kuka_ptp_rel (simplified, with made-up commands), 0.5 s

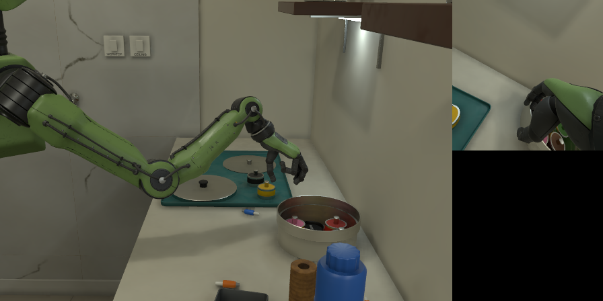R joints 45 22 80 -92 32, 657 -374 128, 5 5 -100, 75 -66 0, 47, tips 15 19 124, 24 80 125, 6 80 125, -10 40 66. Torso joints 690. Base. Camera -165 -1216 585, 57 76 -31, 80 -59 1

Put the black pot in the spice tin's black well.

PTP_REL {A1 1.68, A2 -9.58, A3 -3.85, A4 7.24, A5 -15.81}
GRIP(26.2)
SET_thumb({thumb_x -0.1, thumb_y 4.2, thumb_z 0.1})
SET_index({index_x -0.1, index_y -10.6, index_z 0.1})
SET_middle({middle_x 0.0, middle_y -8.9, middle_z 0.1})
SET_ring({ring_x 0.0, ring_y 0.2, ring_z 1.3})
